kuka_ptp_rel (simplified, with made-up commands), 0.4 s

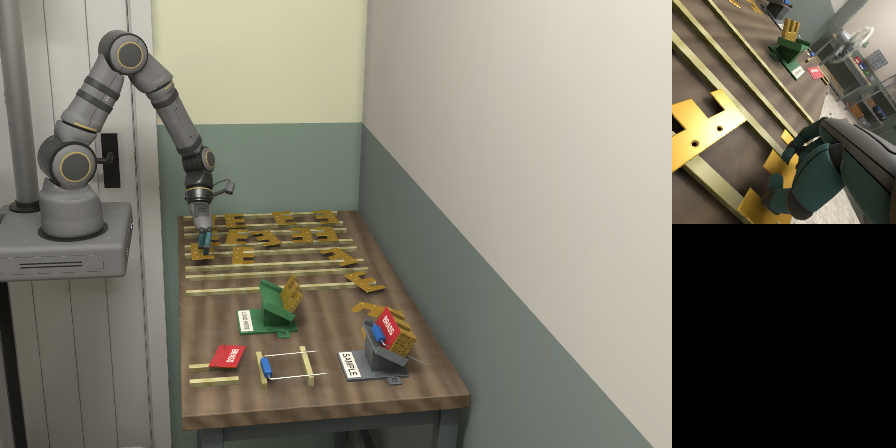R joints -26 25 -2 130 138 -51 -34, 348 19 881, -3 2 -100, 1 -100 -2, 10, tips 14 23 91, 15 54 92, 5 37 54. Torso joints 591. Base. Camera 321 -1751 1626, 17 92 -36, 98 -17 3

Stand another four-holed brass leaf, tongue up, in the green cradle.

PTP_REL {A1 -0.06, A2 -0.48, A3 -0.23, A4 0.45, A5 -0.51, A6 0.30, A7 0.46}
GRIP(0.0)
